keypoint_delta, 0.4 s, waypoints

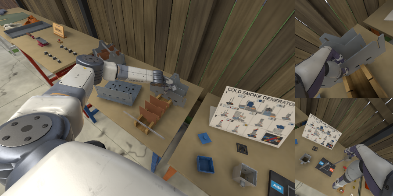R 563 209 -68, 0 100 0, 54 0 84, 96, tips 15 -12 123, 21 106 124, 4 106 125, -13 107 122, -28 104 102. L 136 610 569, 4 100 4, -64 6 -76, 0, tips 15 -38 125, 21 -53 126, 4 -52 126, -13 -51 122, -28 -53 110. Head 33 50. Camera 716, 0 77 64, 100 0 0

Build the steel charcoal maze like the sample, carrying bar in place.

R500500500 L500495500t502481492i499510495m501505497r501504498l500503500
